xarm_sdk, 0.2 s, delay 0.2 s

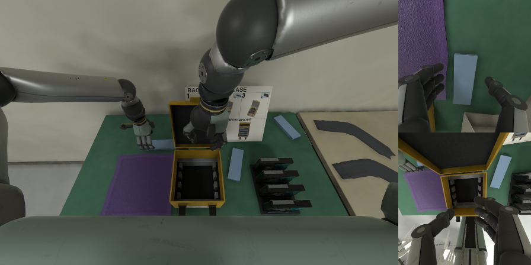R 360 -14 1130, 2 10 -99, 0 -100 -10, 37, tips 0 -28 145, 23 27 147, 0 27 147, -23 27 147. L 525 257 872, 0 0 -100, 100 4 0, 79, tips 0 49 145, 23 -48 146, 0 -48 146, -23 -48 146. Base. Head 0 55. Camera 127 0 1504, 57 0 -82, 0 -100 0
right.set_servo_cartesian([360.2, -14.2, 1130.2, -174.3, -1.2, -0.1])
right.set_gripper_position(252)
right.move_thumb(0.0, -28.4, 145.0)
right.move_index(23.0, 27.0, 146.7)
right.move_middle(0.0, 26.7, 146.6)
right.move_ring(-23.0, 26.7, 146.6)
left.set_servo_cartesian([525.4, 256.7, 872.1, -179.8, -0.2, 92.5])
left.set_gripper_position(536)
left.move_thumb(0.0, 49.3, 145.3)
left.move_index(23.0, -47.9, 146.5)
left.move_middle(0.0, -47.8, 146.5)
left.move_ring(-23.0, -47.8, 146.5)
base.move(0.0, 0.0, 0.0)
head.move(0.0, 55.0)

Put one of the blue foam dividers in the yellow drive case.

right.set_servo_cartesian([358.2, 10.9, 1106.3, -174.3, -1.3, -0.2])
right.set_gripper_position(258)
right.move_thumb(0.0, -28.9, 145.1)
right.move_index(23.0, 27.0, 146.8)
right.move_middle(0.0, 27.1, 146.8)
right.move_ring(-23.0, 27.1, 146.8)
left.set_servo_cartesian([527.7, 262.0, 825.0, -179.9, -0.1, 92.6])
left.set_gripper_position(509)
left.move_index(23.0, -46.2, 146.7)
left.move_middle(0.0, -46.2, 146.7)
left.move_ring(-23.0, -46.2, 146.7)
